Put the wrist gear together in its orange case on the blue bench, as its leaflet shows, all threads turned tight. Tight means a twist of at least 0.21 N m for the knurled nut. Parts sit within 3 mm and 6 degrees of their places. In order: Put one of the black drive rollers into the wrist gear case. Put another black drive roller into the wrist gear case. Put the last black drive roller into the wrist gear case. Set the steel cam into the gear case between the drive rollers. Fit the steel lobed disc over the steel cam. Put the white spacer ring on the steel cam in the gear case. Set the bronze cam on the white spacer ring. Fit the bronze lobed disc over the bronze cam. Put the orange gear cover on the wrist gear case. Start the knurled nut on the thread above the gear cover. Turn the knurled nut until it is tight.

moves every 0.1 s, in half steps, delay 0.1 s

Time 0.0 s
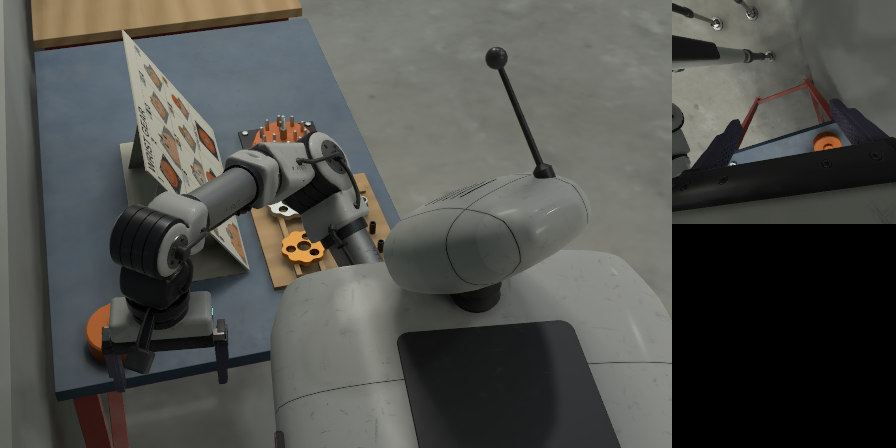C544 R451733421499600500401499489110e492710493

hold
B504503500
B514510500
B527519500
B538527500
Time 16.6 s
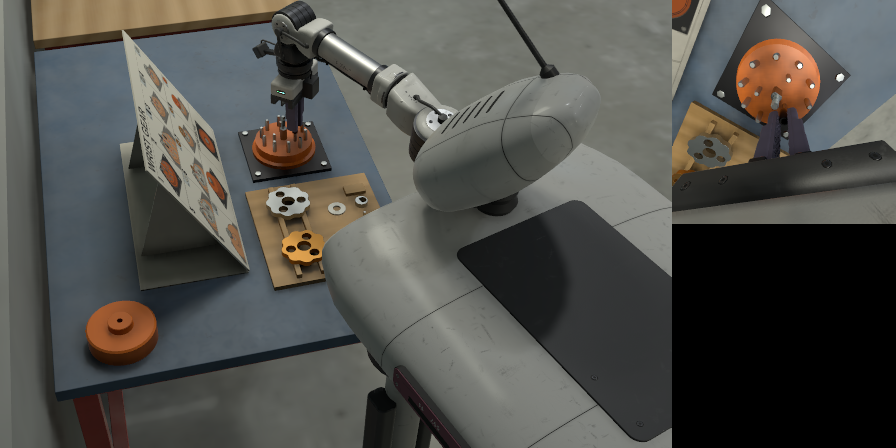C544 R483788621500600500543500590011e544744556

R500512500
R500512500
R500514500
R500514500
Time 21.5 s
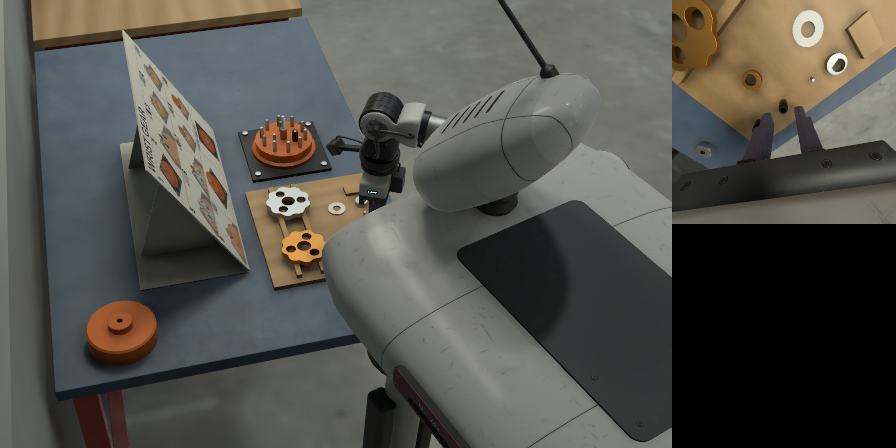C544 R521795561501600500523499597028e604744527

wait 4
R496508502500500503500
R492516503
R493522505
R497522503
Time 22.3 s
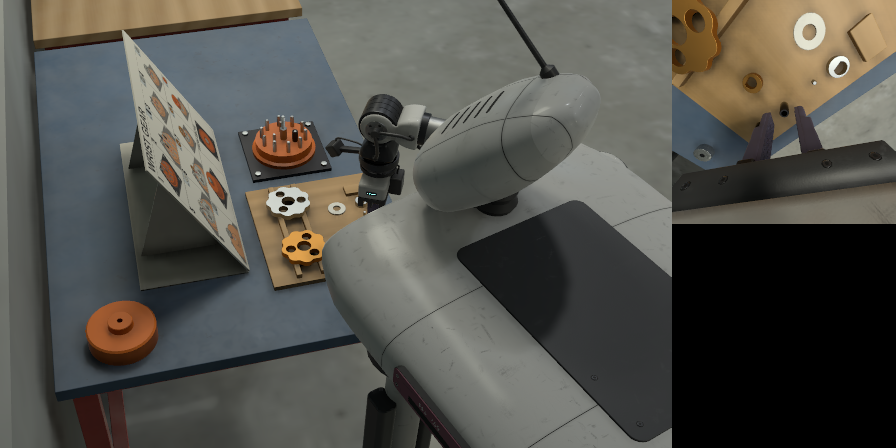C544 R520797561500600500523500597028e604745527

R500514500
hold
hold
R500500500500500500472
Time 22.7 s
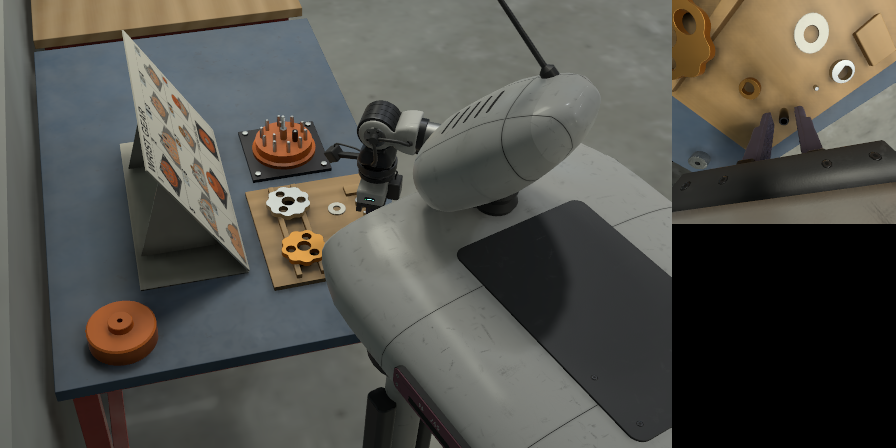C544 R520800562499600501523500597028e604746528

hold
hold
hold
hold
hold
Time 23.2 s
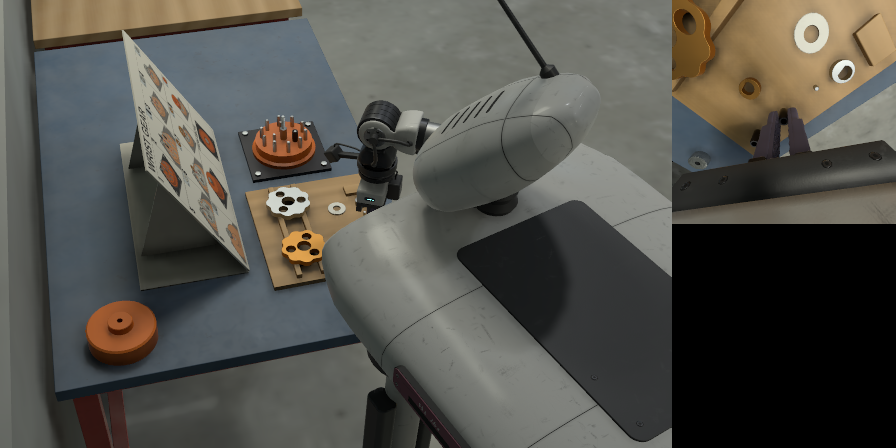C544 R520800562499600500523500597011e604746528

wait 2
R500478500
R499452502
R495426506
R488414514500498500500
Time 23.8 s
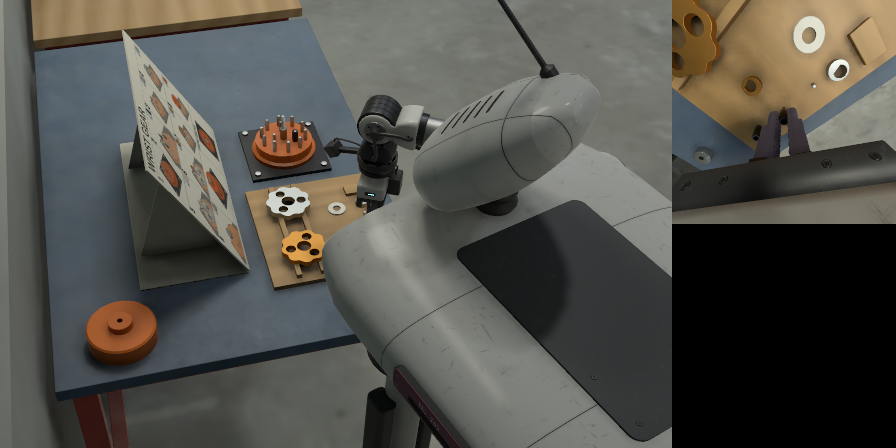C544 R520795562499600501523500597011e604744528

R473418532500490500500
R457432550500478500500
R441452568500458500500
R432470579500442500500
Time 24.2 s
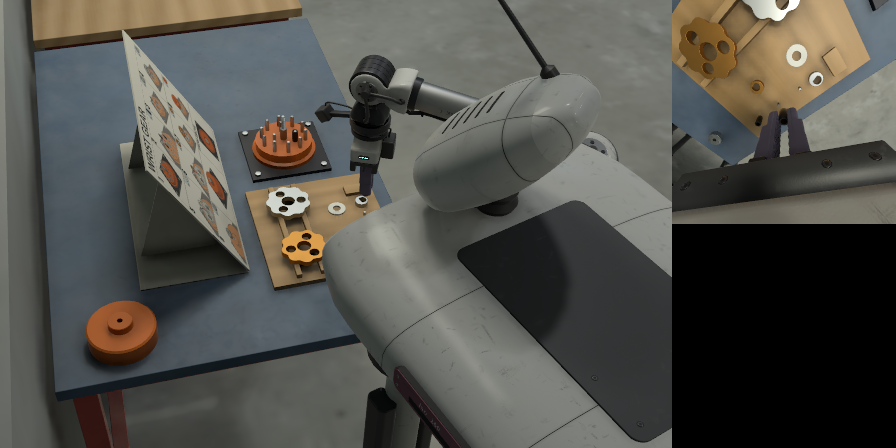C544 R515779568499600500516500599011e597737532

R430484585500438500500
R427494588503442500500
R426500589503446500500
R426502589502446501500
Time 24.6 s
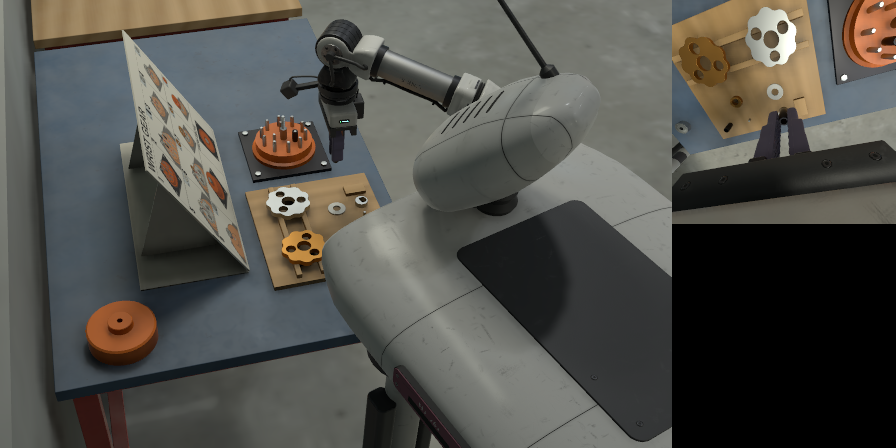C544 R501775585500600499476500597011e579737545

R426502589502444501500
R427504588502442501500
R433508582503440500500
R439510574503442500500
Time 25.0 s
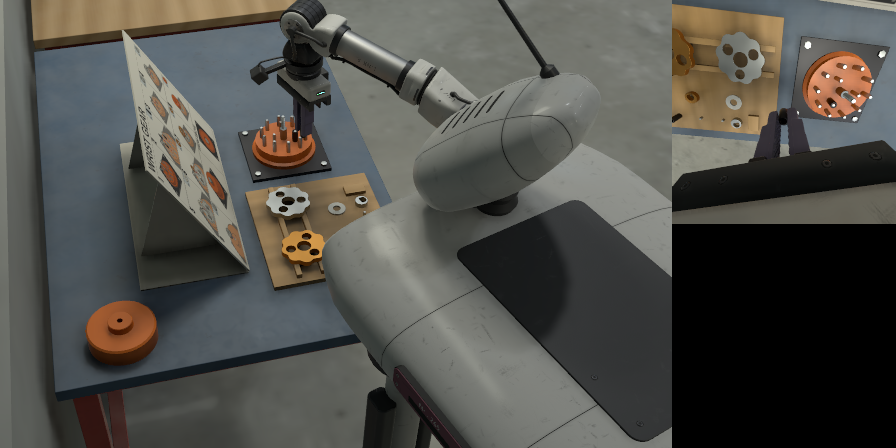C544 R486775603500600499440501580011e557739553

R451512561503458500500
R461516548502478501500
R472526536502492501500
R481536526
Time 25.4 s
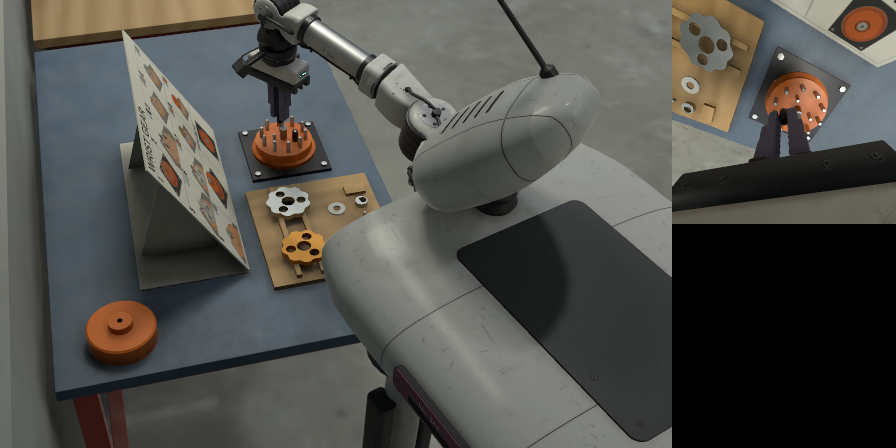C544 R475777615500600499419501559011e539741556

R491540513
R498538506
R502524501
hold
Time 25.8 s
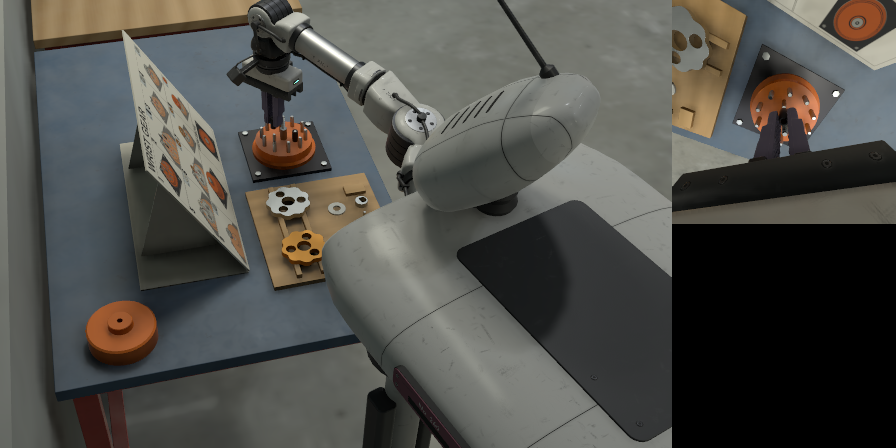C544 R473784619500600499418500558011e535744557

hold
hold
R500502500
R500506500502498501500
R500510500
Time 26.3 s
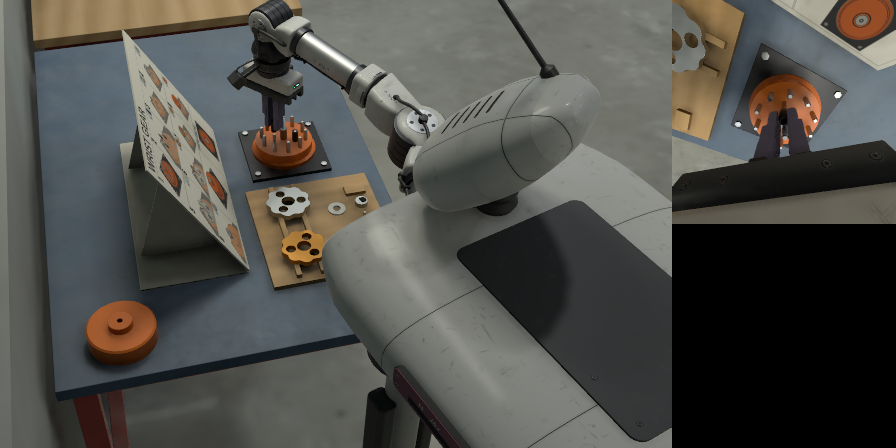C544 R473786619500600500418500558011e536745557

R500510500
R500512500
R500512500
R500512500
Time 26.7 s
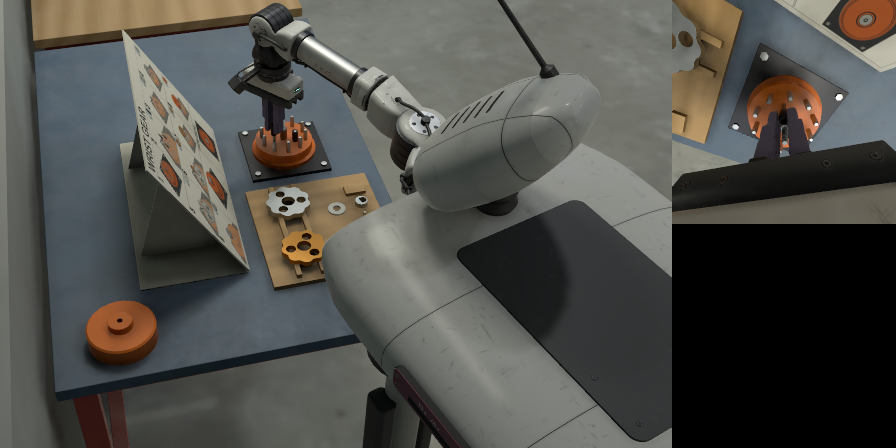C544 R473788619499600500418499557011e537746557

R498512499
R498512499
R498512499
R498512499
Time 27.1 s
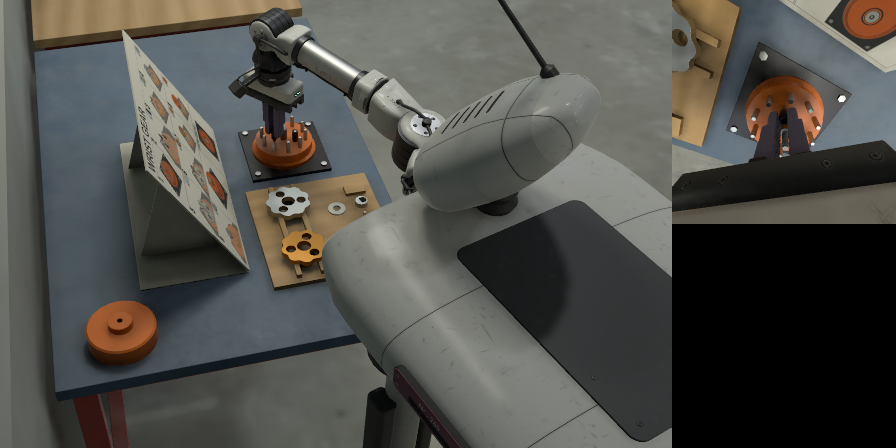C544 R473790619499600500418499557011e538747557

R500512500
R500514500
R498512499
R498506499
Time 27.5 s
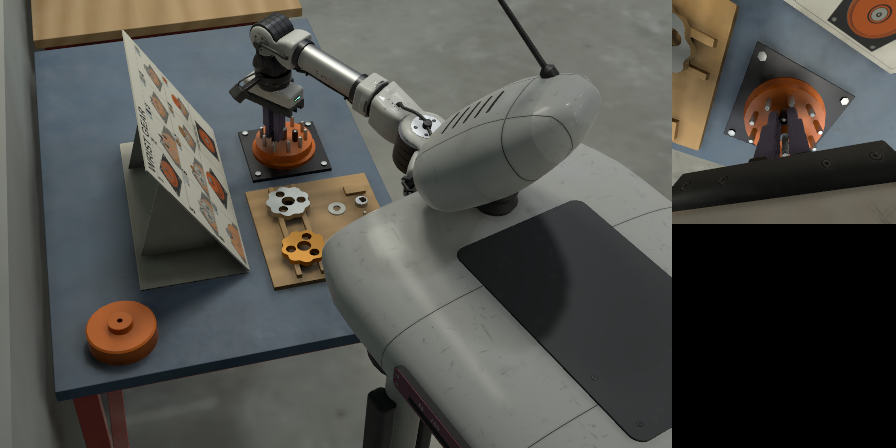C544 R473793619499600500418499557011e538748557

hold
hold
R498502499500500500510
R498502499500500500507
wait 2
R499500502
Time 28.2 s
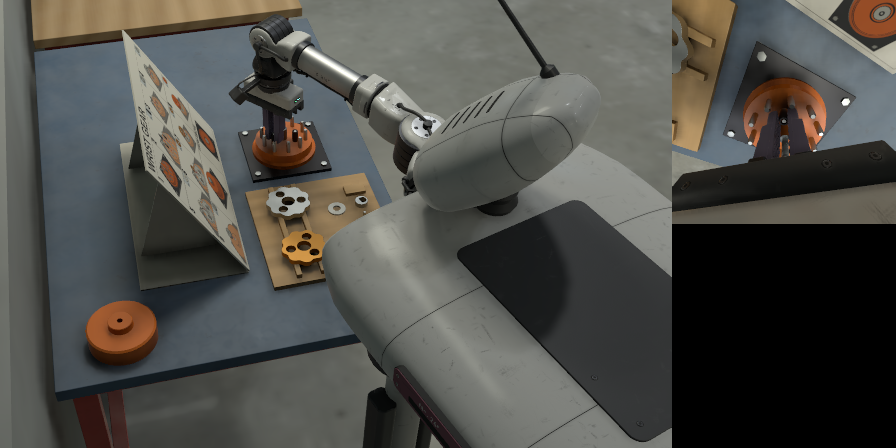C544 R473794619500600501418499557017e538749557

hold
R502494501
R501476498
R500458500
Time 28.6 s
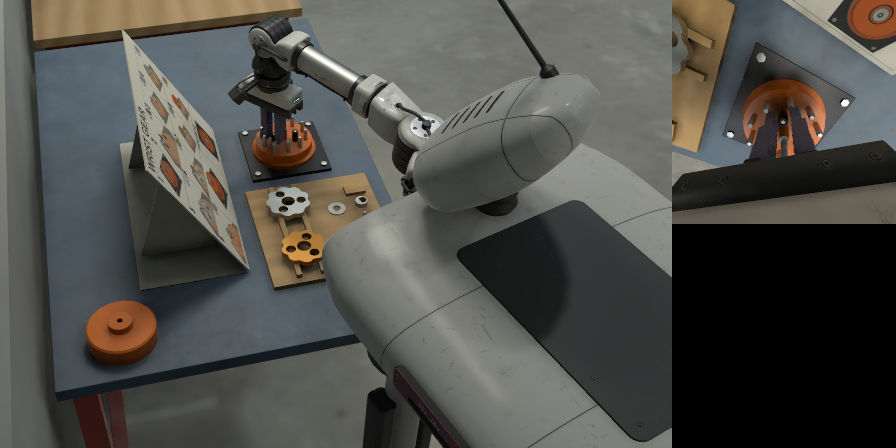C544 R472793619500600500418499557018e538749557

R500444500
R503444497
R510452485
R522464471500500500510
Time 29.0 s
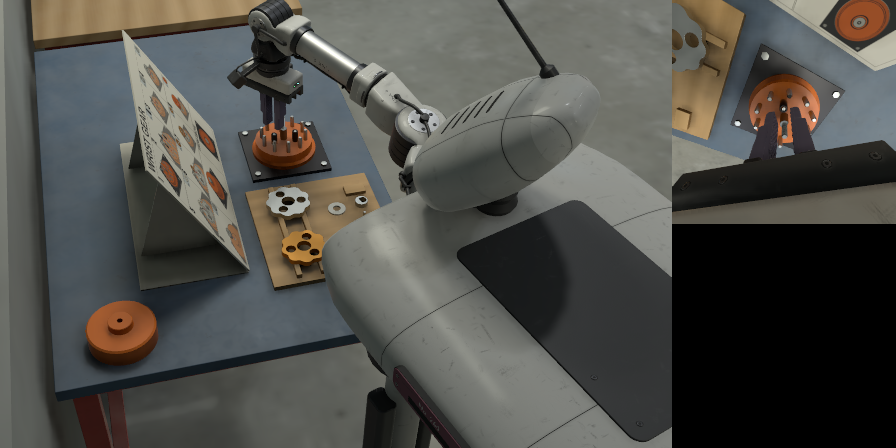C544 R473783618499600500418499557018e536744556

R539474452
R550482432
R560490420e605474479
R564494413498498499500e607472470
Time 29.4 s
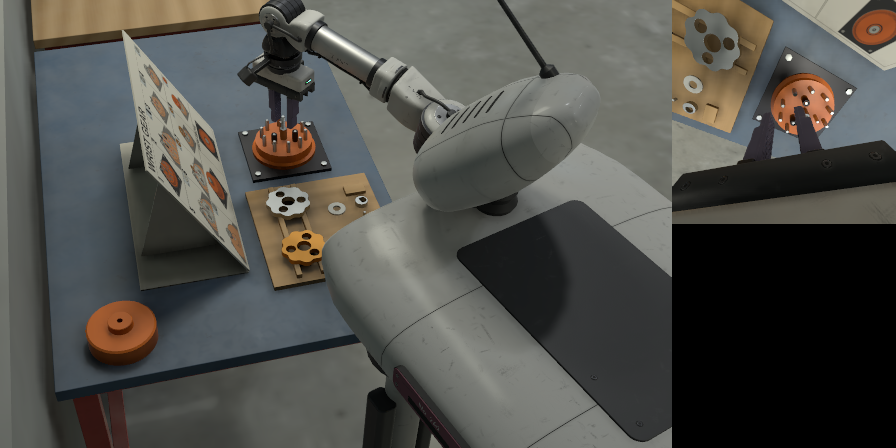C544 R480777609499600501418499557028e549741555

R567498410
R565500411
R565502411
R565500411
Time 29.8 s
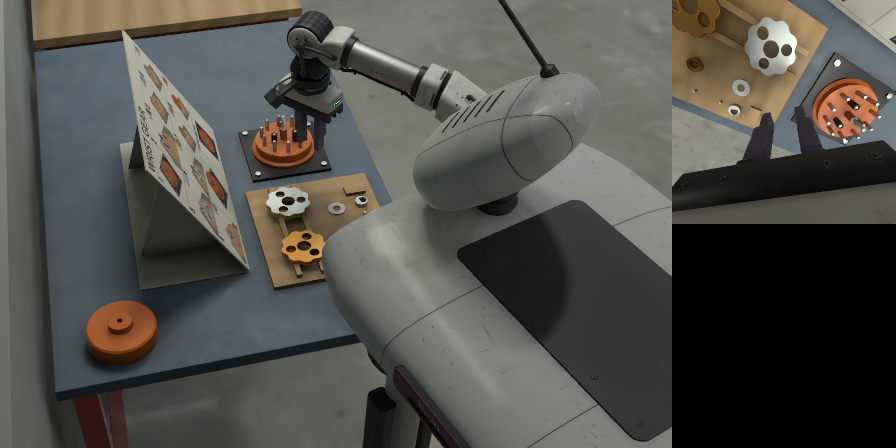C544 R493777591500600501417499556028e570737549

R565500411498498499500
R564502413
R564504413
R564508413
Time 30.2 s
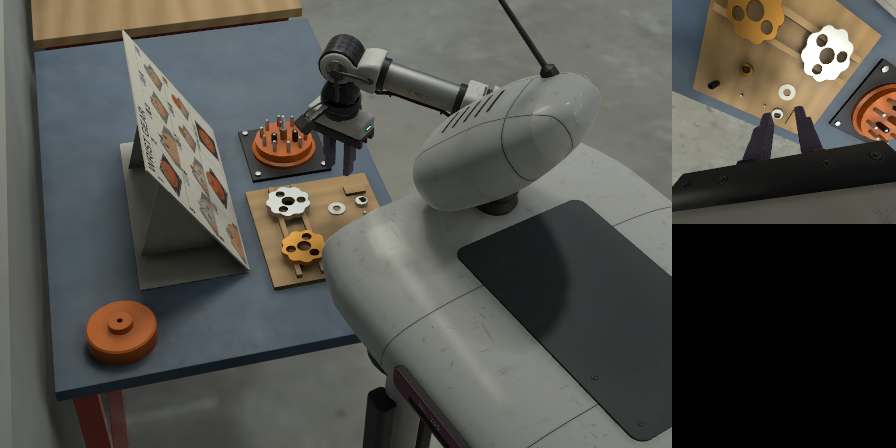C544 R506777573500600501417499556028e588737539

R564520416498498499500
R560534420
R547550435
R535558453
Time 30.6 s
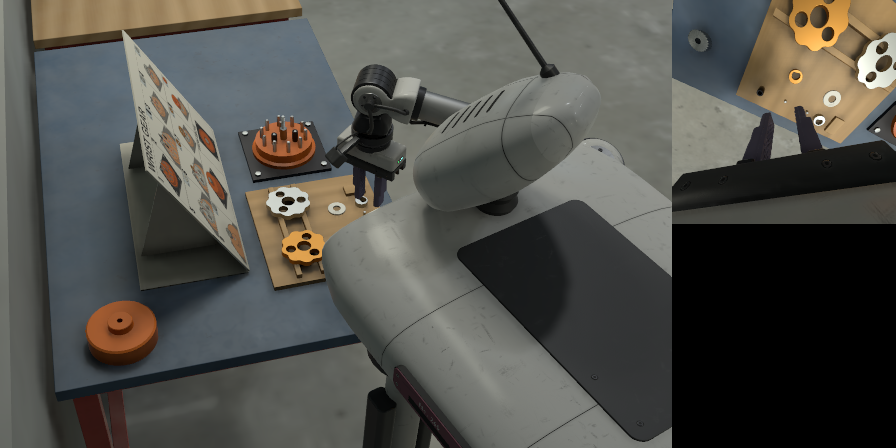C544 R519781556500600502416499555028e602740528

R518554473
R508540488
R501522498
hold
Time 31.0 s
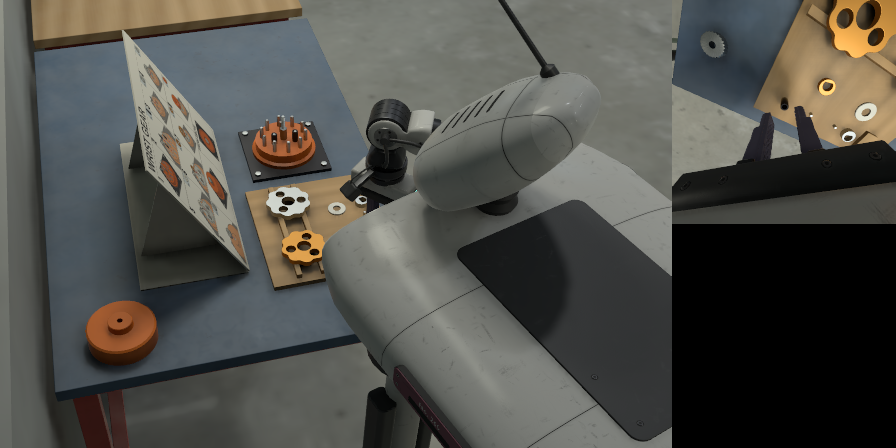C544 R523791549500600501416500555028e608747523

R500500500
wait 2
R500502500
R499516502
R497532503
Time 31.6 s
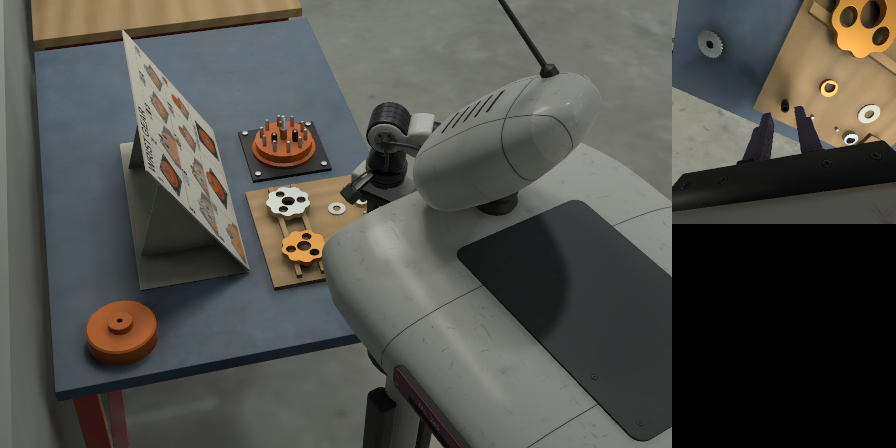C544 R523792549500600501416500555028e608747523

R499540502
R500536500
R500522500
hold
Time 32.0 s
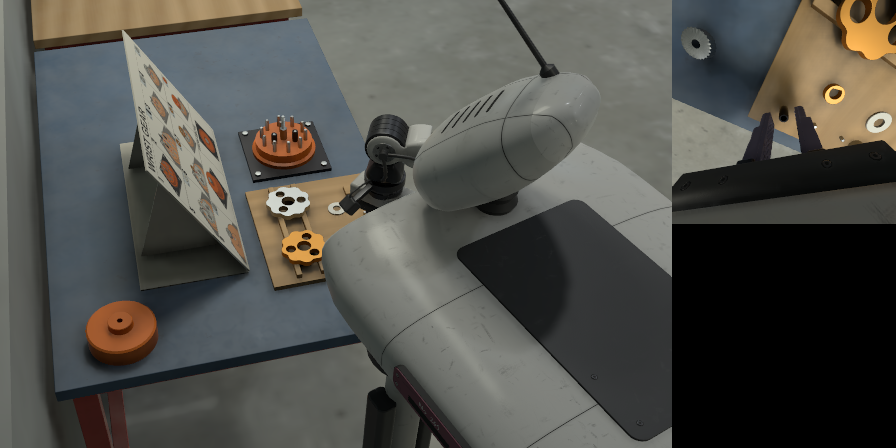C544 R523799550500600501416500555028e609751523

hold
R500498500500500500472
hold
hold
hold
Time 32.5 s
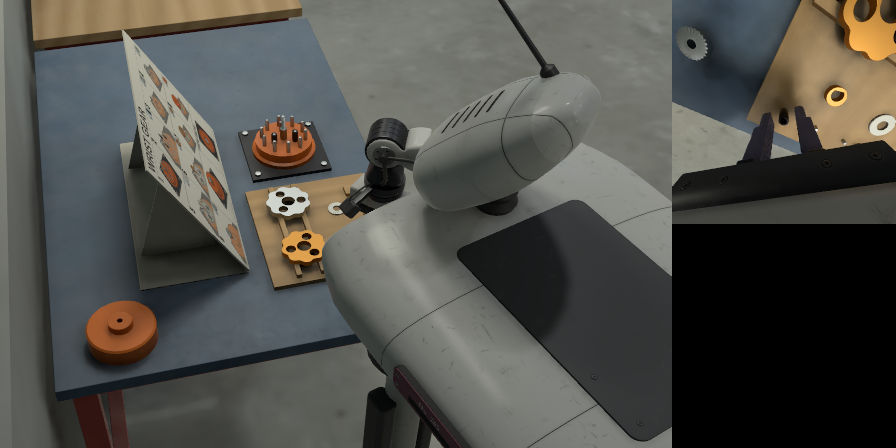C544 R523800550500600501416500555026e609751524

hold
hold
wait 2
R500478500
R499452502
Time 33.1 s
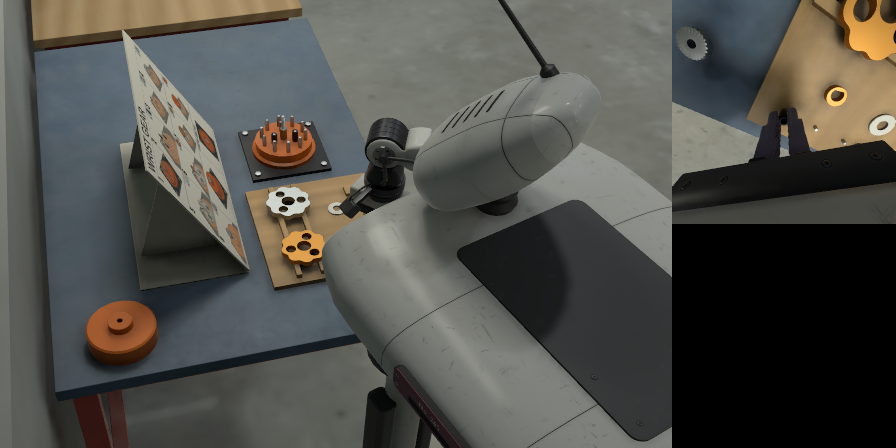C544 R523800550500600501416500555011e609751524

R496424507
R490412518e479442506
R473416540500496500500e466420513
R458430564500490500500e448428530
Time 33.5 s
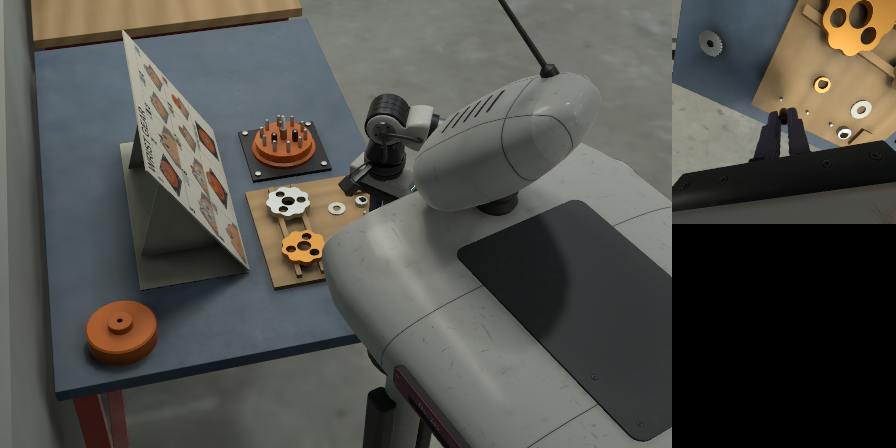C544 R522786551500600501416500555011e607743524

R447452584500484500500e436460550
R443472594500480500500e430488561
R441486600500480500500e425500563
R440494601502480501500e421504559
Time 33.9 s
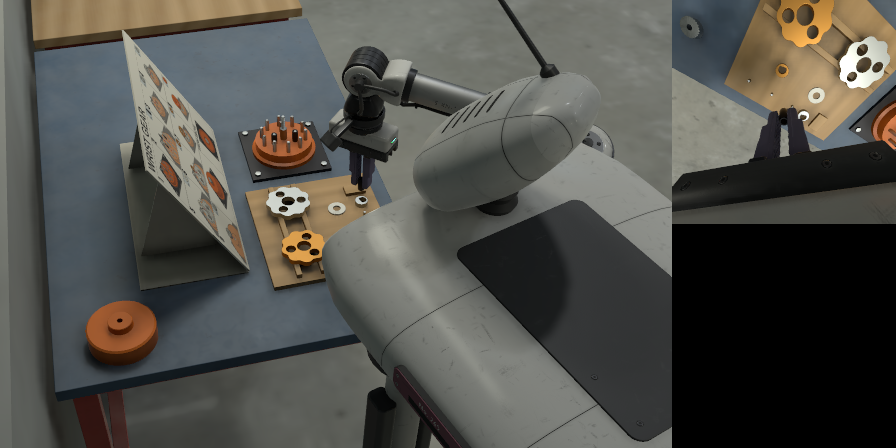C544 R512775567500600500411500546011e594734533

R438500603502482501500
R437502601502482501500
R437502601503482500500
R440502601503482500500
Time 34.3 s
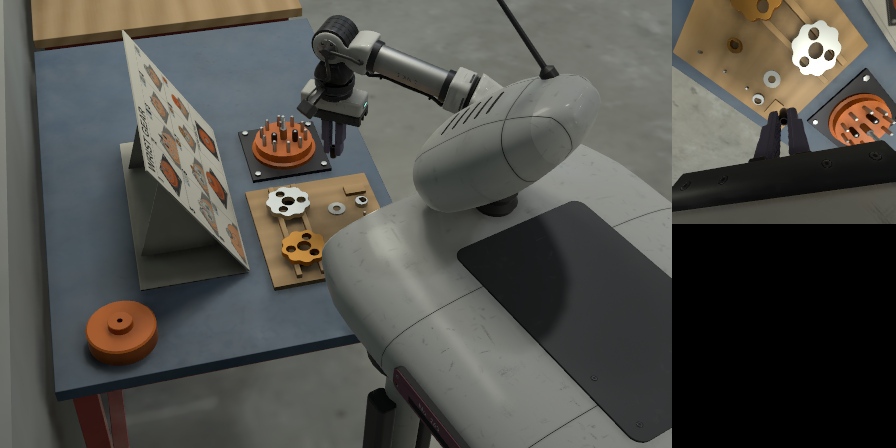C544 R500774588500600499406500534011e577735545

R440504601503482500500
R440506601503480500500
R441508600503478500500
R443510594502480501500
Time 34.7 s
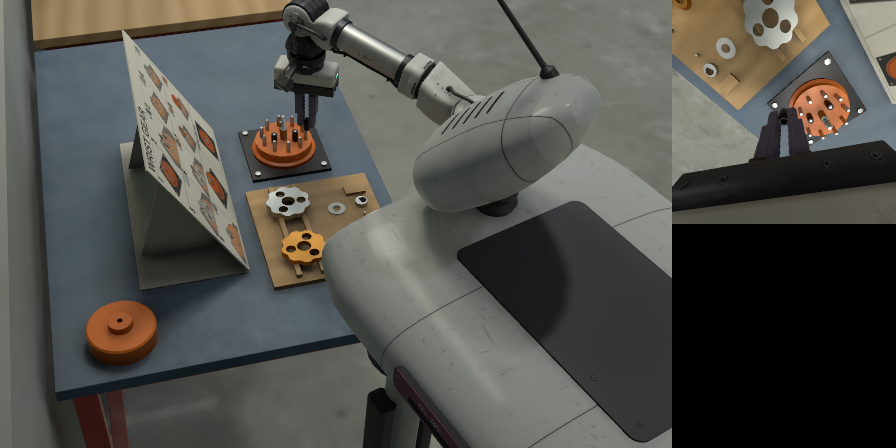C544 R488774608500600500402500521011e555736553

R452514580502484501500
R461518564503490500500
R474526546
R484536531503498500500
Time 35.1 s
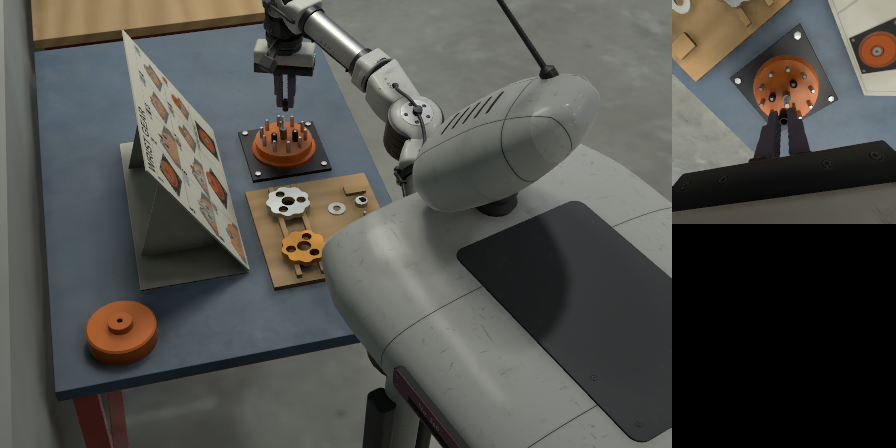C544 R478776625500600499400500510011e531739555

R493544518
R498542506
R499526502
hold
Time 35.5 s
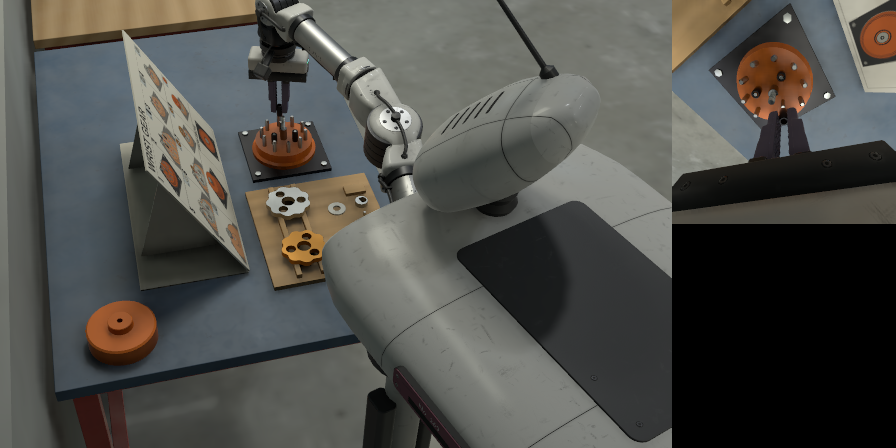C544 R475784629500600501400500509011e526743555

hold
hold
R503502500
R503506500
R503510500501502498500
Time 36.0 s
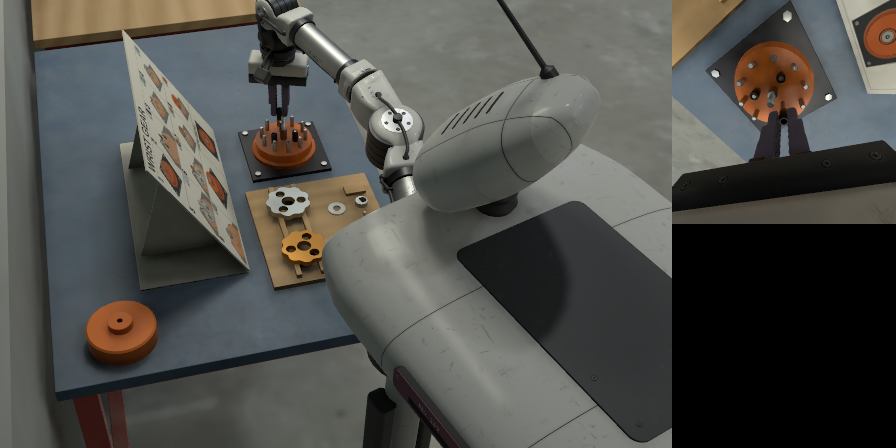C544 R475785629500600501400500509011e526744556

R500510500
R500512500500500500500
R500512500
R500512500
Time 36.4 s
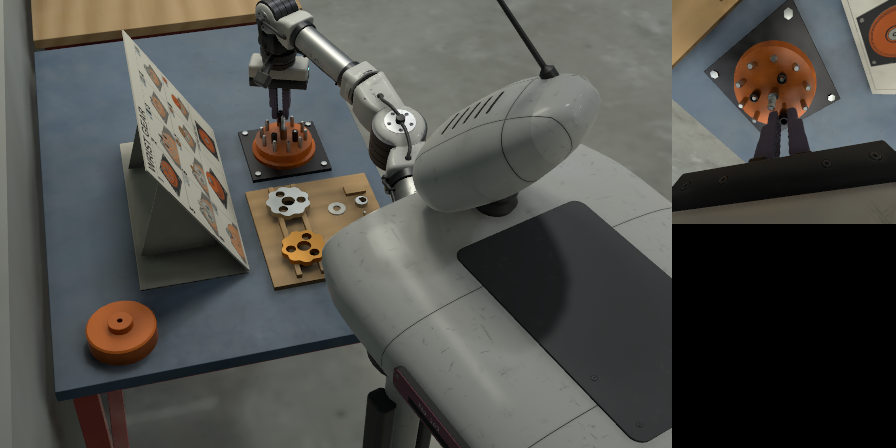C544 R476788629501600501400500510011e527745556

R498512499
R500512500
R500512500
R500514500
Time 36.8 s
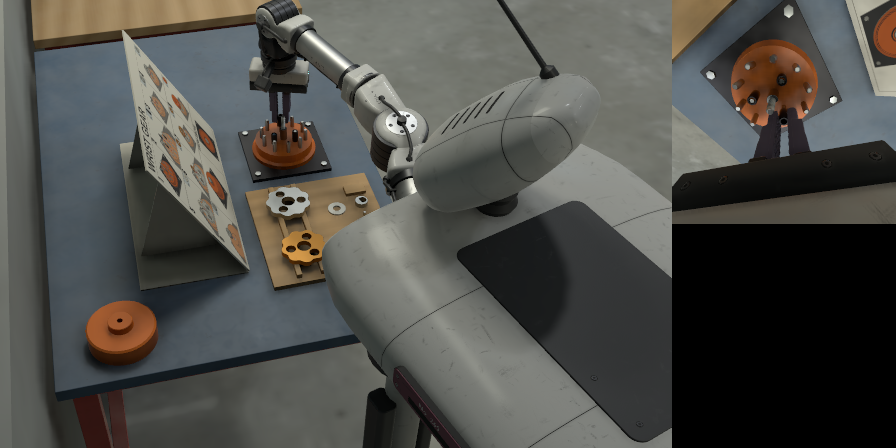C544 R476790629500600501400500509011e528746556

R500514500
R500512500
R498510499
hold
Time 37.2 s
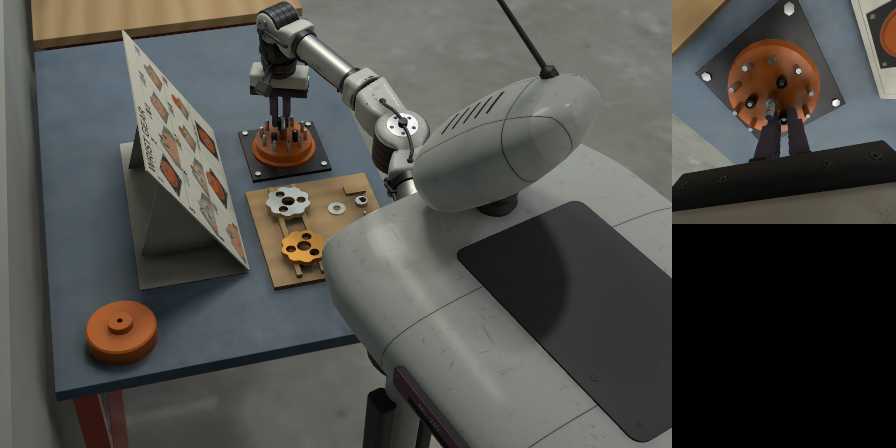C544 R476793629500600501400500509011e529747557

hold
hold
R500500500500500500510
R500500500500500500507
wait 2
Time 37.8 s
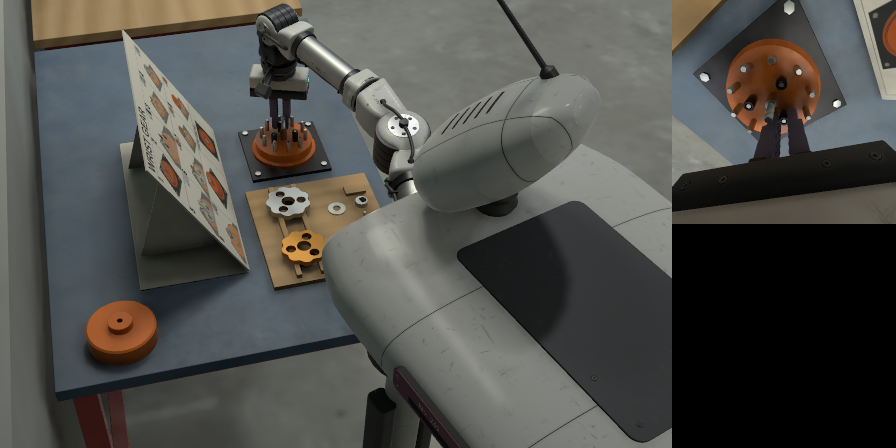C544 R476793629501600501400500509011e529747557

hold
hold
R500496500
R500478500
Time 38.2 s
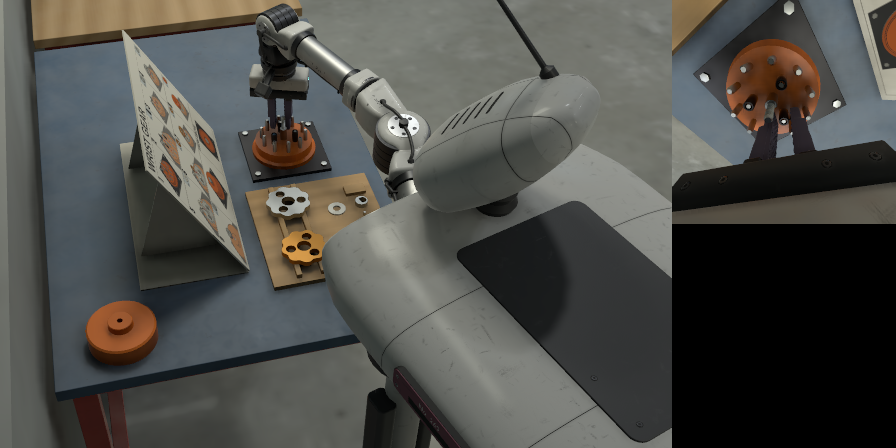C544 R476793629500600501400500509018e529747557

R500458500
R500444500
R503444497
R509452487
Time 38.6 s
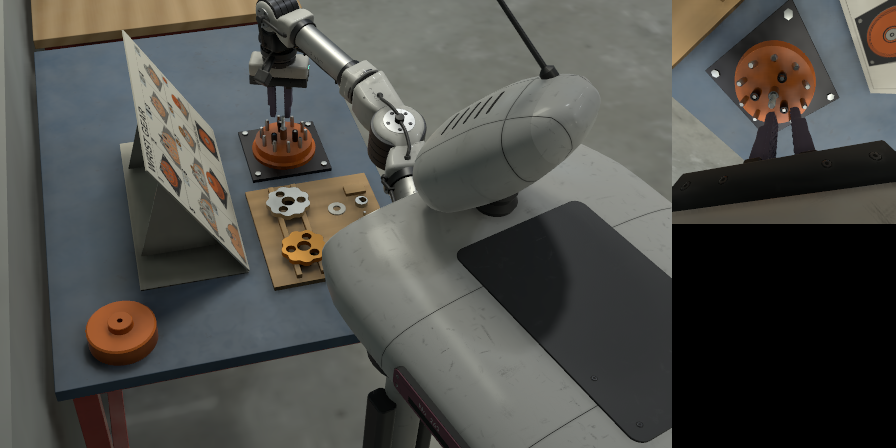C544 R476785629500600501400500509018e527744556

R523466473498500499522
R543476453500498500500
R557482436500494500500
R569488422500492500500
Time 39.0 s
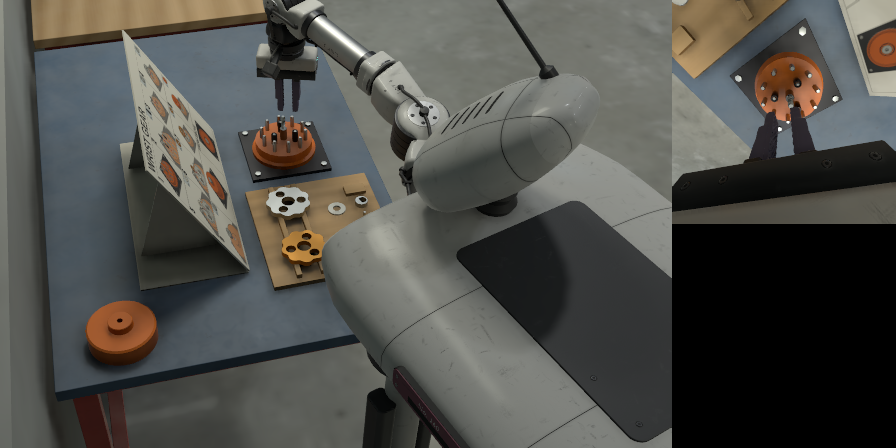C544 R482778622501600502400500508019e536740555

R572494419497492500500
R573498418497492500500
R572502419497492500500
R570508418497492500500
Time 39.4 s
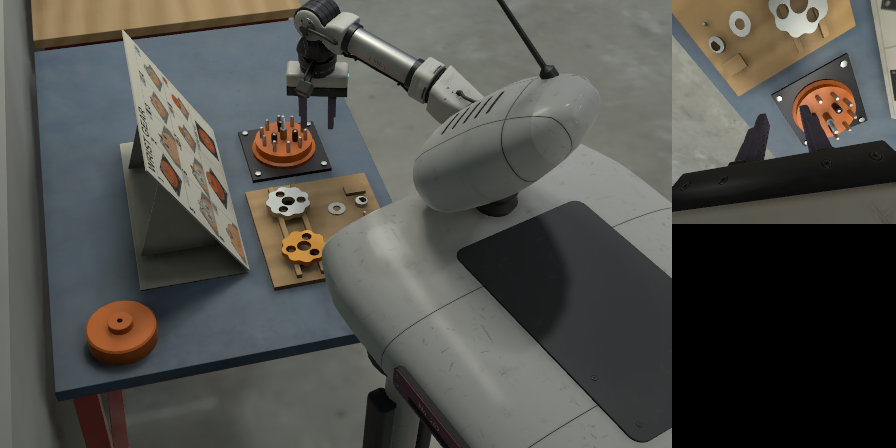C544 R496777605500600502400500502040e563738551

R569516419497494500500
R568532424497494500500
R560548433498494499500
R546564450
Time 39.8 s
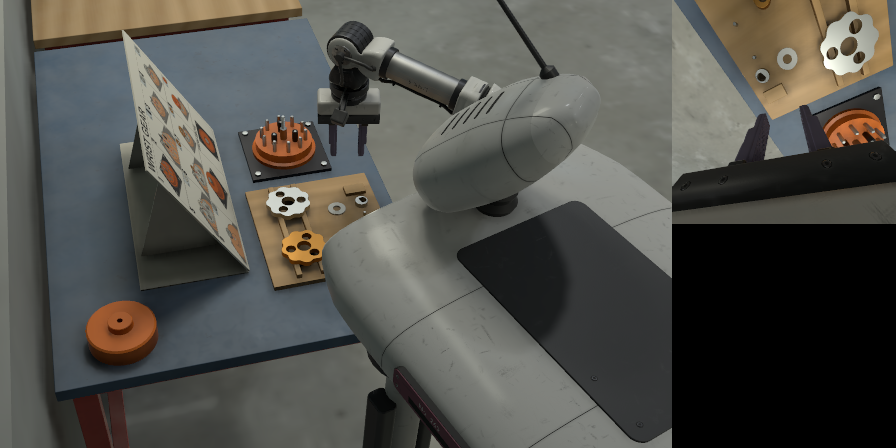C544 R510781589500600501400500498040e583739543

R529570467
R516560482
R507542492499500502500
R501522498
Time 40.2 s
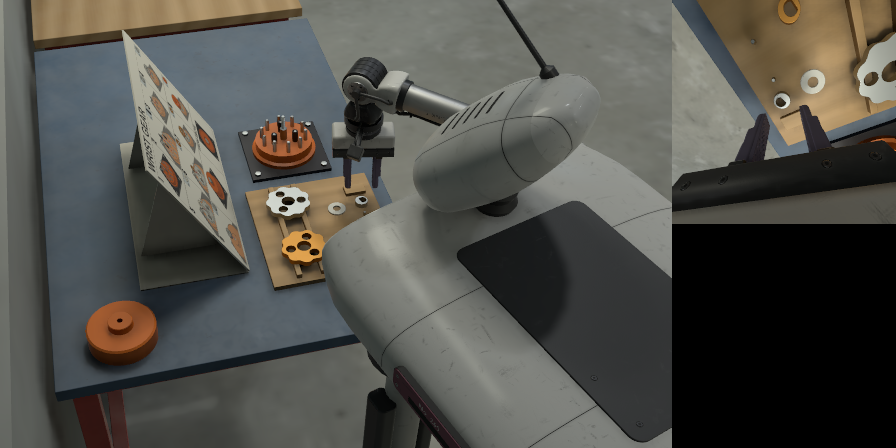C544 R515794583501600501400501497040e592746539

hold
hold
R500502500
R500514500500498500500
R500526500500496500500
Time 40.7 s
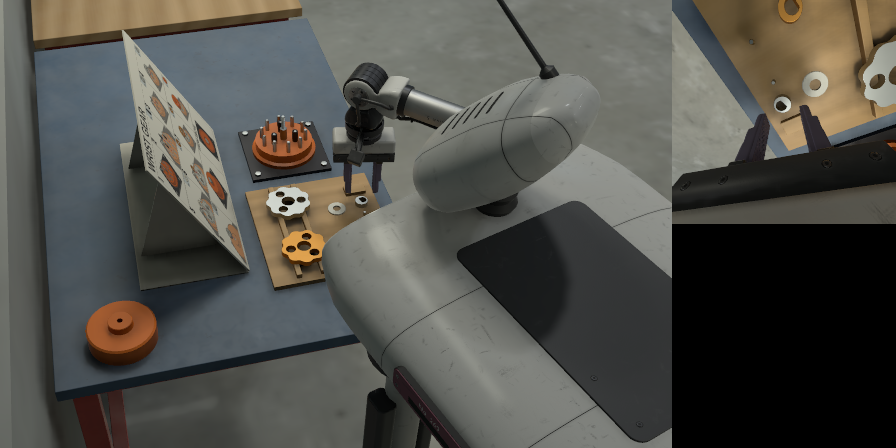C544 R515796583500600501400500497040e593748538

R500532500
R500528500500498500500
R500516500
hold
